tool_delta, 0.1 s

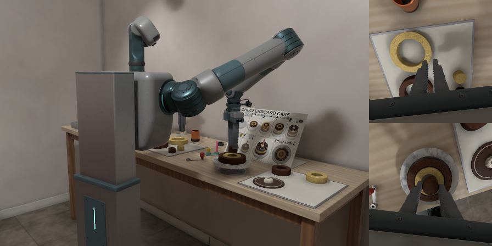R 234 346 1431, 1 100 -1, 25 -1 -97, 41. L -14 368 1936, 0 100 -1, 69 -1 -72, 13. Base. Camera 475, 0 17 99, 100 -1 0

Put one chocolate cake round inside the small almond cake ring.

R497497510501499500499 L518447515501501500500 B500500500
